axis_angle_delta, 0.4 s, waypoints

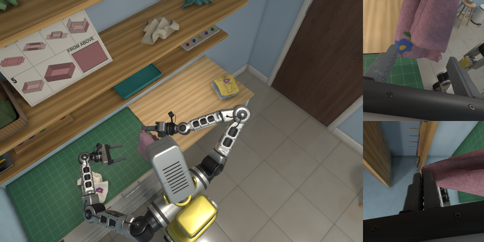R 411 -81 1253, 73 67 -14, 8 -29 -95, 4. L 483 72 1053, -33 -87 -37, -93 36 0, 75. Base. Camera -158 132 2303, 39 -32 -86, -66 -75 -3

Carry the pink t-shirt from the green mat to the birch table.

right position: 0.1 -0.1 -0.1; gripper: 0.5
left position: 0.7 -3.8 -2.7; rotation: -0.67 0.30 -0.68 11.0; gripper: 8.1
base: 0.0 0.0 0.0
